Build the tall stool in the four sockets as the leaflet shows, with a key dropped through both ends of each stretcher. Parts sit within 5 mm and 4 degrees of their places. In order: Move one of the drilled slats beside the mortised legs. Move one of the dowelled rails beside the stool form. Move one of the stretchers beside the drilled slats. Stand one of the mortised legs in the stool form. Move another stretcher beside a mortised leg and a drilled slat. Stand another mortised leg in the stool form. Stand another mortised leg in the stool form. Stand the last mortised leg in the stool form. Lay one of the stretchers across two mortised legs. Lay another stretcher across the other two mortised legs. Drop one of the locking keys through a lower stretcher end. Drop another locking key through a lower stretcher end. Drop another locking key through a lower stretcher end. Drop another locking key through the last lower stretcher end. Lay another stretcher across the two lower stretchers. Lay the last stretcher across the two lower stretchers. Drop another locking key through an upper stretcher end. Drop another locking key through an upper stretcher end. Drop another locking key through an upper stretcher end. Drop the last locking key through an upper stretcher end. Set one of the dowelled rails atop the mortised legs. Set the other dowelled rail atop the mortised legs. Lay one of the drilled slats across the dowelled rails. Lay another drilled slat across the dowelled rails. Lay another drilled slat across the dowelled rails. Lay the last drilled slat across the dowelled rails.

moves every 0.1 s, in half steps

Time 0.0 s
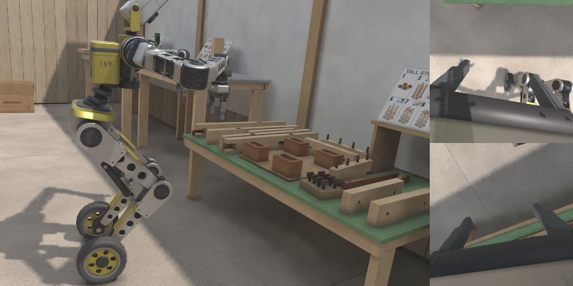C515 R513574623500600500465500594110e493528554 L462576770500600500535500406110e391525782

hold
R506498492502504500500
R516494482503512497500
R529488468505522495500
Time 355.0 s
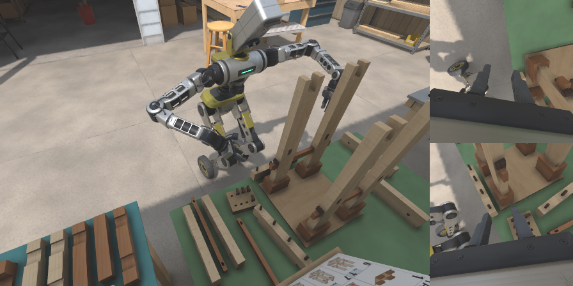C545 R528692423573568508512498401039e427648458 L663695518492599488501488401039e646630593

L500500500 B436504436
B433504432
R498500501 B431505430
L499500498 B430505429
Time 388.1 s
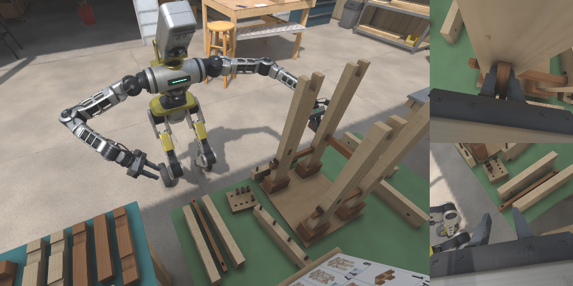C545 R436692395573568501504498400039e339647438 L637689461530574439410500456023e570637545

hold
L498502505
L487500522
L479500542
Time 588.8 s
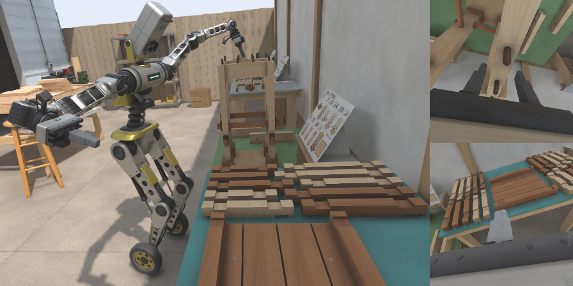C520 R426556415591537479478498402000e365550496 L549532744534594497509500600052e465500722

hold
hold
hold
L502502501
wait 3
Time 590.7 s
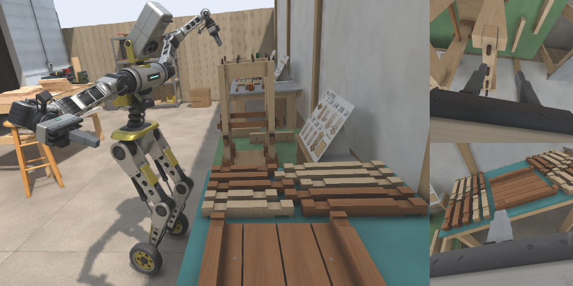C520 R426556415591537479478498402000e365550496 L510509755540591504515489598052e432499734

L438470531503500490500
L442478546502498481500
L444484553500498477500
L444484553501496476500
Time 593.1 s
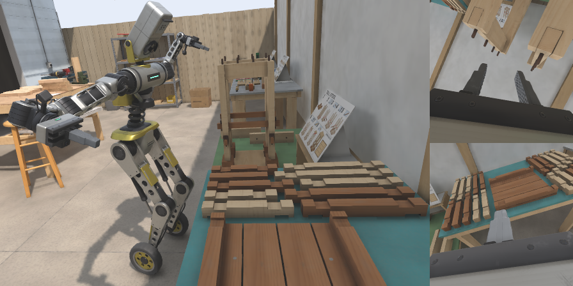C520 R426556415591537479478498402000e365550496 L487514736576538448547523585052e407549741

L535536406496536505500
L529532401499536507500
L520524396504534508500e535502507
L514518394507532508500
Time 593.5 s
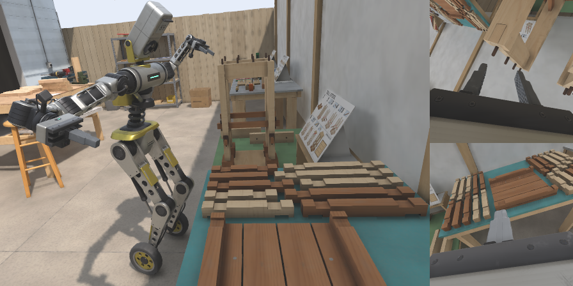C520 R426556415591537479478498402000e365549496 L494521712556542428568526568052e413550743

L507512394509530507500
L502508393511526506500
L497502394512522507500
L493498395514520505500e556478506
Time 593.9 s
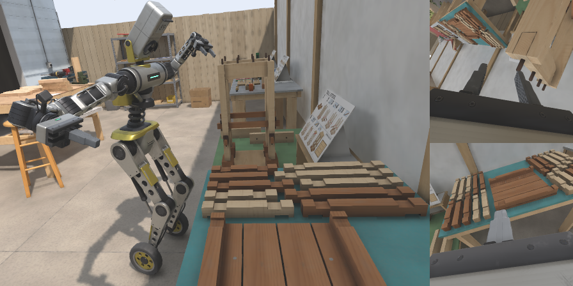C520 R426556415591537479478498402000e365549496 L495522689539551423578525557052e422546744

L490496396515518504500
L489496397515514504500
L486496398515512504500
L483496398516512502500
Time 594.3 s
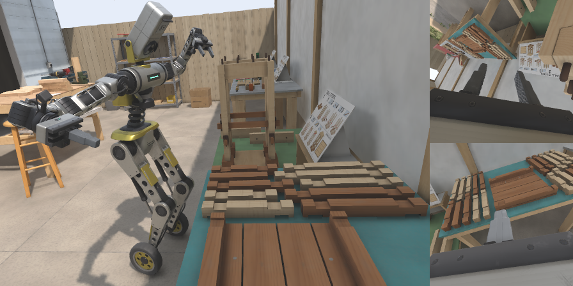C520 R426556415591537479478498402000e365550496 L492521667530561426584521551052e437540744

L484496397517510501500
L484498397517508501500
L485502399516506499500e616462446
L485504399517504498500e614456432
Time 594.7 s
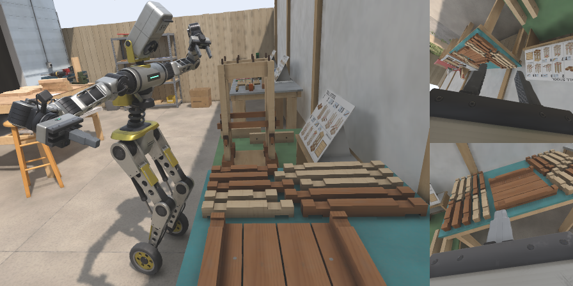C520 R426556415590537479478498402000e365550496 L489521647526569432586515549052e462532736

L485506399518502496500e608448417
L487508406518500496500e593450413
L493506441e551468444
L496500479
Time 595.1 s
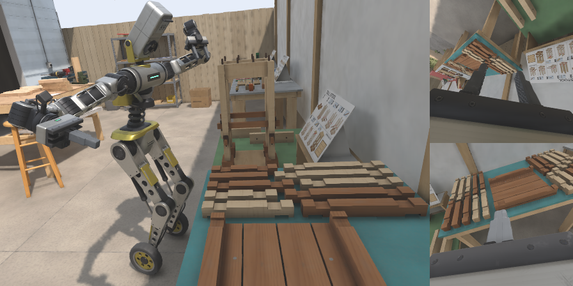C520 R426557415590537479478499402000e365550496 L487523628527576441587507550052e481522720

hold
L500500503500502500500
hold
L500500500
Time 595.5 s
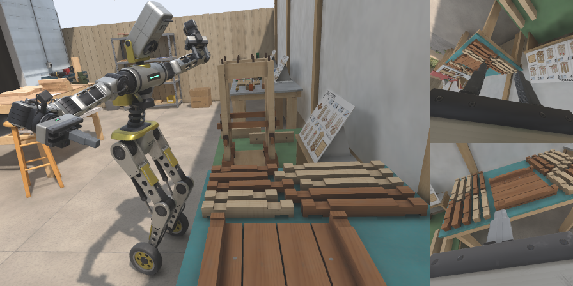C520 R426556415591537479478499402000e365549496 L486523629527576441587507549052e481522720

L499500494501500498500
L496508459508498496500
L491516420516498495500
L492522400519496492500
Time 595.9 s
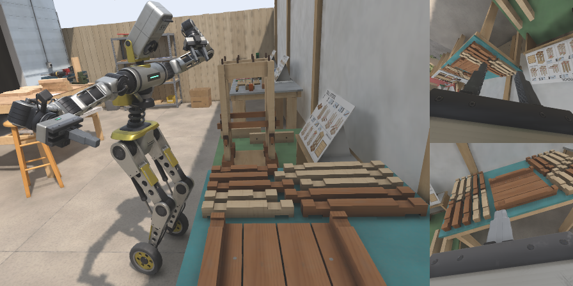C520 R426556415590537479478498402000e365549496 L485525617529580447587501550052e487517710

L495526399520494490500
L495530405520494488500
L497534406520492488500e512452380
L500540406521490486500
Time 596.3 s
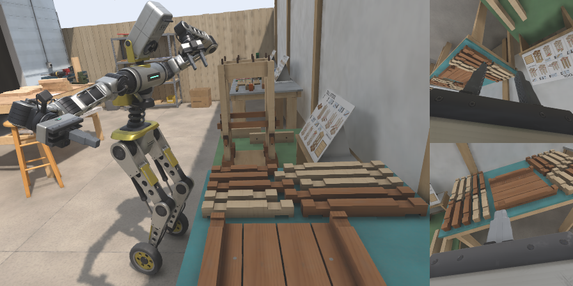C520 R426556415590537479478498402000e365550496 L485531599538584460584488553052e494507683

L503542408519490485500
L504546410521490483500
L506544414519490482500
L505538428515492484500
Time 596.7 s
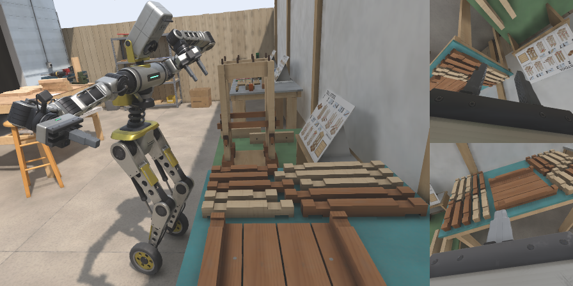C520 R426556415590537479478498402000e365549496 L486541578552583479576467556052e491501656

L503528447511494489500
L502516474
hold
L502500501
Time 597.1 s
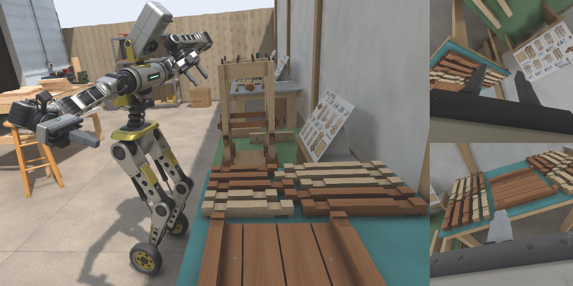C520 R426556415591537479478498402000e365549496 L486544573555582483574462556052e488501647

hold
hold
R500506500 L500506500
R500514500e497510500 L500514500e498512499
R500524500e497522500 L500526500e497524500
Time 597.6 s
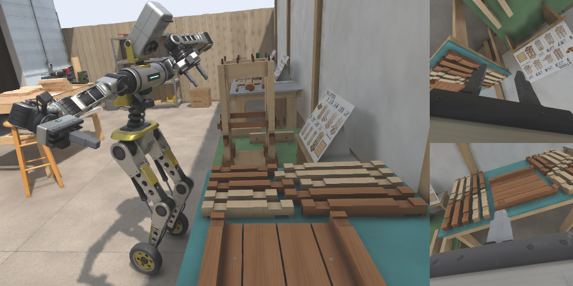C520 R426557415591537479478498402000e365550496 L486545573555582483574463556052e488502647

R500534500e500534500 L500534500e497534500
R500542500e500542500 L500540500e500540500
R500552500e500546500 L500550500e501546498
R500554500e500548500 L501552498e501548498
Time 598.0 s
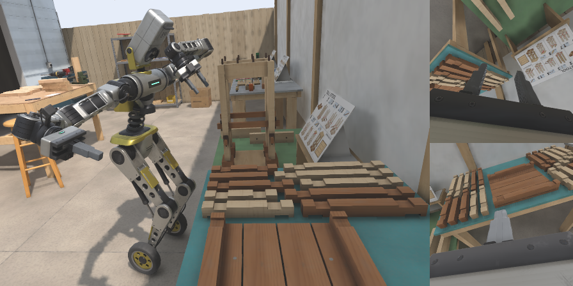C520 R426567415591537479478498402000e365559496 L486555573555582483574463556052e488511647

R500550500e500546500 L501550498e501546498
R500542500e500542500 L500544500e501542498
R500538500e500538500 L499538502e500538500
R500536500e500538500 L500536500e500538500
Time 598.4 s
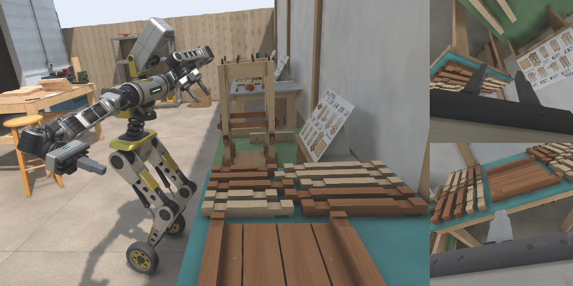C520 R426577415591537479478499402000e365568497 L486565573555582483574463556052e488520647

R500536500e500538500 L500536500e500538500
R500534500e500536500 L500536500e500538500
R500540500e500538500 L500540500e500538500
R500540500e500540500 L500540500e500538500
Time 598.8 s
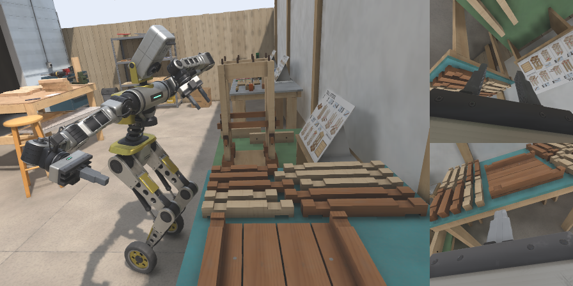C520 R426585415591537479478498402000e365577497 L486573573555582483574463556052e488529647

R500540500e500540500 L500538500e500538500
R500536500e500538500 L500536500e500538500
R500536500e500536500 L500536500e498538499
R500538500e500538500 L500538500e500538500
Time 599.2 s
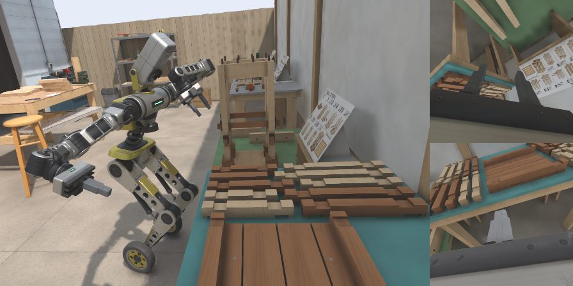C520 R426593415591537479478499402000e365585497 L486581573555582483574463556052e488537647

R500536500e500538500 L500538500e500538500
R500538500e500538500 L500538500e500538500
R500538500e500538500 L500538500e500538500
R500538500e500538500 L500538500e500538500
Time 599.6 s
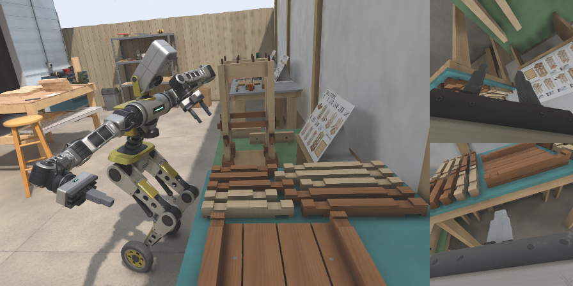C520 R426601415591537479478498402000e365593497 L486589573555582483574463556052e488545647

R500538500e500538500 L500538500e500538500
R500538500e500538500 L500538500e500538500
R500538500e500538500 L500538500e500538500
R500534500e501536498 L500534500e497536500
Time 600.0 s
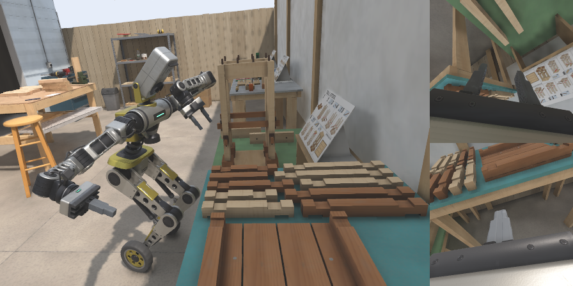C520 R426609415591537479478498402000e365601497 L486598573555582483574463556052e488553647

R500526500e501532498 L500526500e496534502
R500514500e501520498 L500514500e497522500
hold
hold
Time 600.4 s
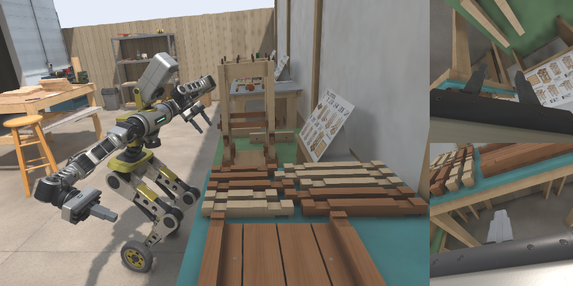C520 R426613415591537479478499402000e365606496 L486601573555582483574463556052e488558647

hold
R500504500
hold
L502508501500498500500
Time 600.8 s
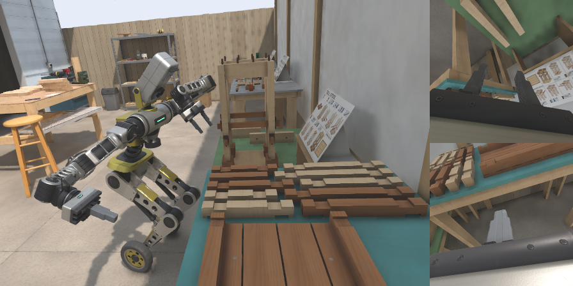C520 R426613415591537479478498402000e365606496 L486601573555582483574463556052e488558647

L512524504499492504500
L522542507499484512500
L533562510498476516500
L537576514497472520500
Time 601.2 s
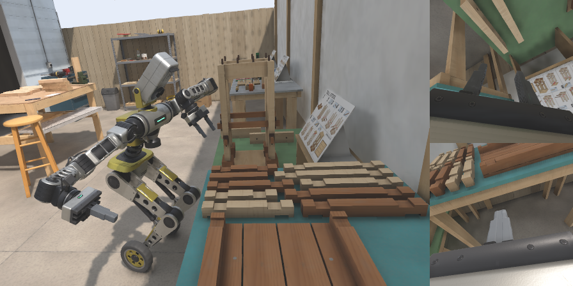C520 R426613415591537479478498402000e365606496 L490609574551585488569468565052e491563647

L539580515497470520500
L540578514497470520507
L539578512497470520500
L540580514497470520500
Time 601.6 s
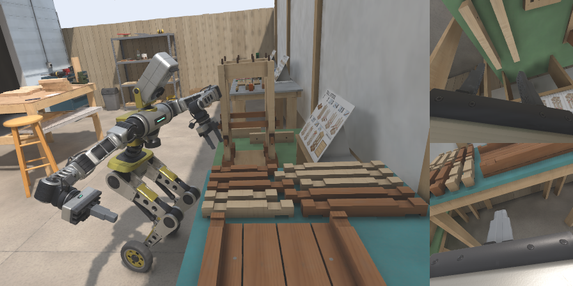C520 R426613415591537479478499402000e365606496 L499627577538592496557480580059e496574649

L540580514495470519500
L539578512495470519500
L539578512497470520500
L539578512497470520500
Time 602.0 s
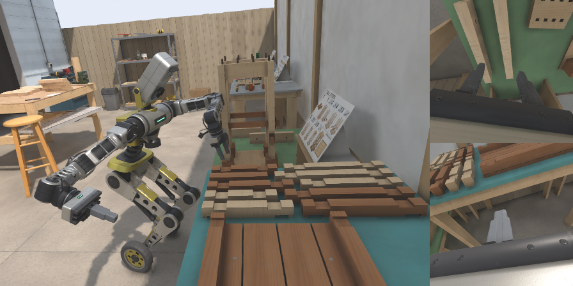C520 R426613415591537479478498402000e365606496 L507644580524597500540490591059e499585652

L539578512497470520500
L539576512497470520500
L540578511495470519500
L537572511495472519500
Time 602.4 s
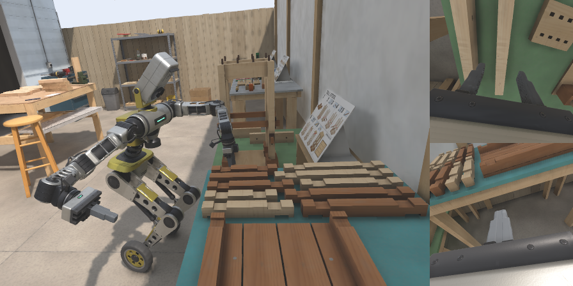C520 R426613415591537479478498402000e365606496 L516661582509600502519497598059e500597652

L529560508496476515500
L519542505497482510500
L509520502
hold
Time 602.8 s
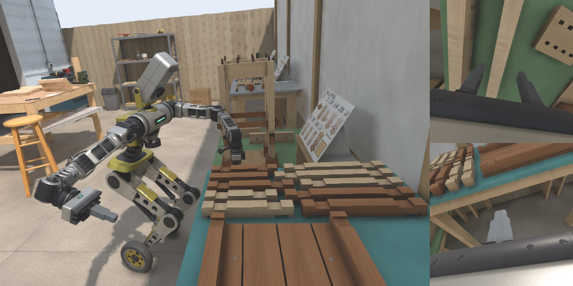C520 R426613415591537479478498402000e365606496 L520670584500600500506500600059e499603652

hold
hold
L502500501
hold
L501522498
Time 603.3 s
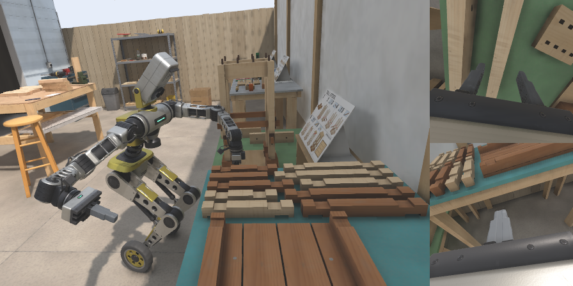C520 R426613415591537479478498402000e365606496 L521670584500600500506500600059e499603652

L501550498
L500568500
L499570502
L500570500
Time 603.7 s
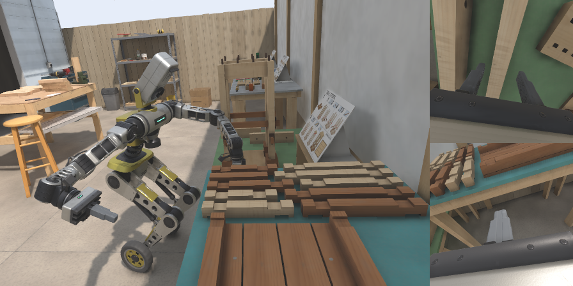C520 R426613415591537479478498402000e365606496 L521683584500600500506500600059e498609650

L500570500500500500500
L500568500
L500564500
L500554500
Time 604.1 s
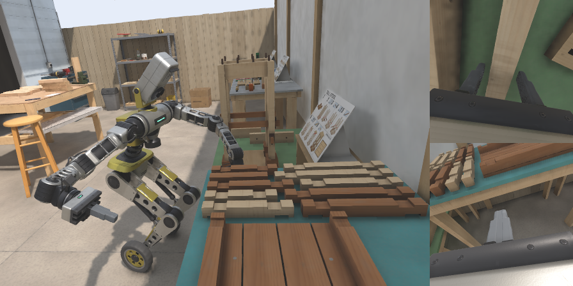C520 R426613415591537479478498402000e365606496 L521697584500600500506500600059e494618646

L500540500
L500528500
L500520500
L500512500
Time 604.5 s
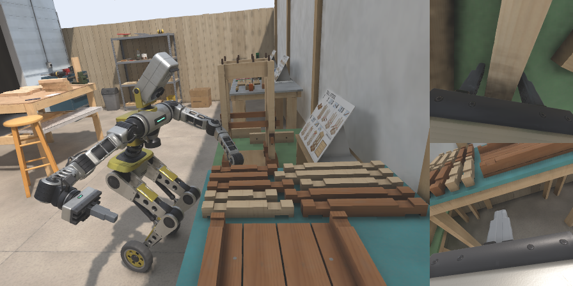C520 R426613415591537479478498402000e365606496 L521704584500600500506500600059e492621644

hold
hold
hold
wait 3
L503500500
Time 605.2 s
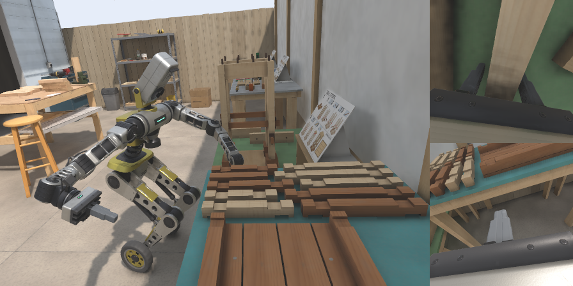C520 R426613415591537479478498402000e365606496 L521705584500600500506500600059e492622644

hold
hold
L497500500500500500460
L498500499500500500460
